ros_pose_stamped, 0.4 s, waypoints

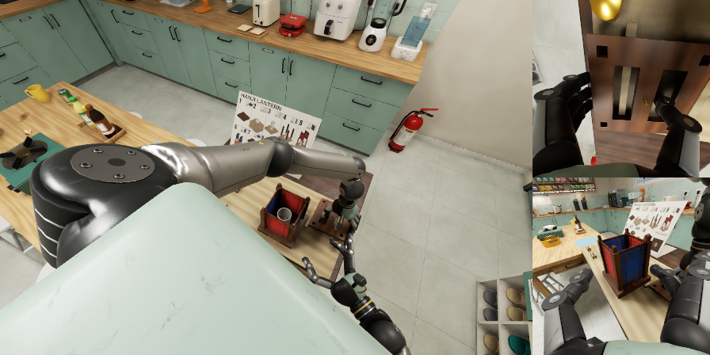R 339 36 213, 31 94 -13, 95 -32 -1, 85, tips 0 -52 145, 23 100 131, 0 50 147, -23 100 131. L 564 48 36, 2 -13 -99, -20 97 -13, 86, tips 0 55 145, 23 -48 147, 0 -48 146, -23 -49 147. Base. Head 42 55. Camera 108 46 853, 42 38 -82, 67 -74 0
right_pose: {position: {x: 0.3391, y: 0.0362, z: 0.2132}, orientation: {x: -0.611, y: -0.438, z: -0.534, w: 0.387}}
right_gripper: {position: 0.0847}
right_thumb: {thumb_x: 0.0000, thumb_y: -0.0521, thumb_z: 0.1450}
right_index: {index_x: 0.0230, index_y: 0.1003, index_z: 0.1312}
right_middle: {middle_x: 0.0000, middle_y: 0.0503, middle_z: 0.1468}
right_ring: {ring_x: -0.0230, ring_y: 0.1003, ring_z: 0.1312}
left_pose: {position: {x: 0.5645, y: 0.0476, z: 0.0358}, orientation: {x: -0.103, y: 0.993, z: -0.065, w: 0.002}}
left_gripper: {position: 0.0859}
left_thumb: {thumb_x: 0.0000, thumb_y: 0.0553, thumb_z: 0.1449}
left_index: {index_x: 0.0230, index_y: -0.0485, index_z: 0.1466}
left_middle: {middle_x: 0.0000, middle_y: -0.0482, middle_z: 0.1463}
left_ring: {ring_x: -0.0230, ring_y: -0.0485, ring_z: 0.1466}
base: {forward: 0.0000, left: 0.0000, turn_left: 0.000}
head: {pan: 0.732, tilt: 0.969}

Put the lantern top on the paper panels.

right_pose: {position: {x: 0.3389, y: 0.0363, z: 0.2130}, orientation: {x: -0.612, y: -0.436, z: -0.534, w: 0.387}}
right_gripper: {position: 0.0852}
right_thumb: {thumb_x: 0.0000, thumb_y: -0.0529, thumb_z: 0.1452}
right_index: {index_x: 0.0230, index_y: 0.1026, index_z: 0.1289}
right_middle: {middle_x: 0.0000, middle_y: 0.0501, middle_z: 0.1468}
right_ring: {ring_x: -0.0230, ring_y: 0.1027, ring_z: 0.1289}
left_pose: {position: {x: 0.5645, y: 0.0476, z: 0.0442}, orientation: {x: -0.103, y: 0.993, z: -0.065, w: 0.002}}
left_gripper: {position: 0.0676}
left_thumb: {thumb_x: 0.0000, thumb_y: 0.0268, thumb_z: 0.1429}
left_index: {index_x: 0.0230, index_y: -0.0327, index_z: 0.1456}
left_middle: {middle_x: 0.0000, middle_y: -0.0338, middle_z: 0.1454}
left_ring: {ring_x: -0.0230, ring_y: -0.0327, ring_z: 0.1455}
base: {forward: 0.0006, left: -0.0005, turn_left: 0.000}
head: {pan: 0.730, tilt: 0.969}
